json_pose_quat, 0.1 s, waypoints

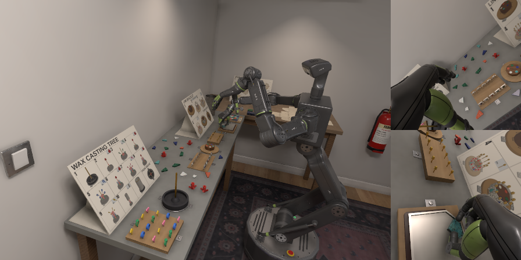R 603 -177 22, 1 0 -100, 54 84 1, 12, tips 17 28 107, 17 65 108, 6 45 63, -10 43 56, -22 42 51. L 428 390 360, 1 0 -100, -100 -1 -1, 96, tips 15 12 123, 21 -106 124, 4 -106 125, -13 -107 122, -28 -104 102. Base. Camera 98 1505 736, 37 -84 -40, -90 -43 7
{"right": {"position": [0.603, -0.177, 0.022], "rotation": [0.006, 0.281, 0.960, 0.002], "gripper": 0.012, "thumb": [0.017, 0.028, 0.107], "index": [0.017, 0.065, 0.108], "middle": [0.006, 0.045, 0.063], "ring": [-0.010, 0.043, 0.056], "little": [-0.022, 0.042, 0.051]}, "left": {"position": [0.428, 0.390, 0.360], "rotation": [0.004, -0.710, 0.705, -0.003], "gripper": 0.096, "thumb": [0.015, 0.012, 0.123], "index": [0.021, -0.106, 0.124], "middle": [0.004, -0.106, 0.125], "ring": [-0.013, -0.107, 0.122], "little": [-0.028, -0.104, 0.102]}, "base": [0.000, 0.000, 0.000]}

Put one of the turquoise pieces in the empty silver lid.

{"right": {"position": [0.603, -0.177, 0.023], "gripper": 0.000, "thumb": [0.017, 0.033, 0.104], "index": [0.019, 0.059, 0.105], "middle": [0.006, 0.044, 0.063], "ring": [-0.010, 0.043, 0.057], "little": [-0.021, 0.042, 0.051]}, "left": {"position": [0.428, 0.391, 0.359], "rotation": [0.005, -0.710, 0.704, -0.004]}}
